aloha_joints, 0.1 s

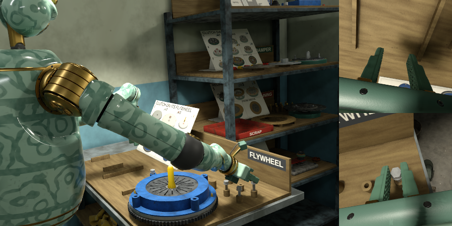R joints 50 35 -66 64 15 -48 -90, 662 -352 87, 78 -23 -58, -28 -96 0, 18. L joints 55 10 -35 71 91 -143 69, 550 152 185, -1 0 -100, 30 95 0, 40. Torso joints 413. Base. Camera -384 -945 577, 72 67 -19, 67 -74 -7
[0.963, 0.172, -0.610, 1.232, 1.583, -2.491, 1.205, 0.36, 0.868, 0.611, -1.153, 1.111, 0.263, -0.831, -1.574, 0.16, 0.413, 0.000, 0.000, 0.000]

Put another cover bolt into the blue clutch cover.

[0.962, 0.172, -0.609, 1.232, 1.583, -2.492, 1.205, 0.36, 0.889, 0.653, -1.142, 1.200, 0.336, -0.901, -1.597, 0.00, 0.413, 0.000, 0.000, 0.000]
